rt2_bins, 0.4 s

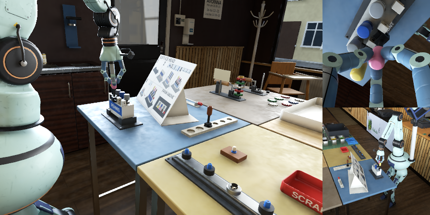R 336 103 180, 11 3 -99, -99 4 -11, 15, tips 0 -13 145, 13 8 146, -15 9 146. Base. Camera -114 -675 378, 65 69 -33, 74 -67 4

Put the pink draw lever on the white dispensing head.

0 131 127 127 128 128 143 255 128 128 128 128 128 128 128 128 128 128 128 128
